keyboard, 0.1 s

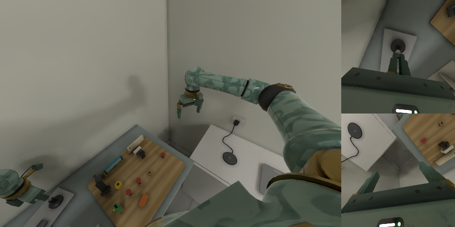R 102 418 468, 0 100 -1, -92 0 -39, 110. L -588 642 133, 0 100 1, 96 1 -27, 7. Base. Camera 1607, 0 67 74, 100 0 0

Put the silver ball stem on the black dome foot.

L> f1 x7
